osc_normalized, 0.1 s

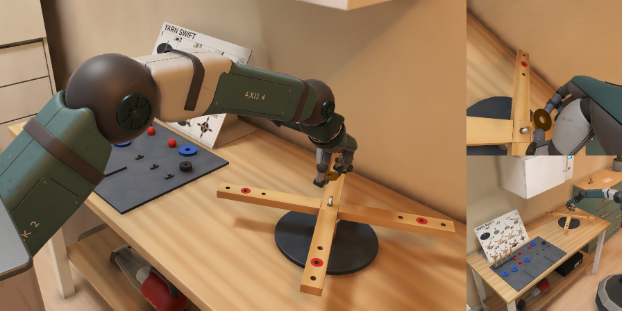R 142 -718 149, 0 0 -100, 9 -100 0, 16, tips 16 23 107, 18 63 109, 6 45 65. Base. Camera -381 -89 655, 70 -51 -49, -58 -81 1

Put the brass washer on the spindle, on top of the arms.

[-0.004, -0.001, -0.029, -0.005, 0.003, 0.007, 0.99, 0.000, 0.000, 0.000, 0.000, 0.000, 0.000, 0.000, 0.000, 0.000, 0.000, 0.000, 0.000]
